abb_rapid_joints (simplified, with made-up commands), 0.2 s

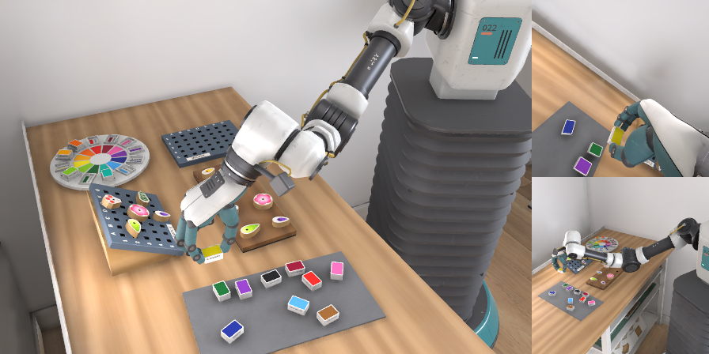R joints 50 32 70 -4 -93 46, 561 -567 123, 0 1 -100, 42 -91 -1, 28, tips 15 25 124, 24 69 125, 6 69 125, -10 40 59, -21 40 53. Torso joints 274. Base. Camera 1158 -462 703, -81 -2 -58, -4 100 1
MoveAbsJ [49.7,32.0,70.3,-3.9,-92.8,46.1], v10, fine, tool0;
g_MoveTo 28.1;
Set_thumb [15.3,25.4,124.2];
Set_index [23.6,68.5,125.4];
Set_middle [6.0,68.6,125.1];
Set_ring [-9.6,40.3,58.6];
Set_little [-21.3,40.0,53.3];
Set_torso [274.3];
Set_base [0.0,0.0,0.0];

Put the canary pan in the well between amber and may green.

MoveAbsJ [48.2,39.7,69.4,5.8,-88.2,39.3], v300, fine, tool0;
g_MoveTo 13.1;
Set_thumb [16.0,33.0,122.6];
Set_index [23.6,63.8,124.5];
Set_middle [5.9,65.6,123.9];
Set_ring [-10.4,41.1,58.0];
Set_little [-21.2,40.7,52.7];
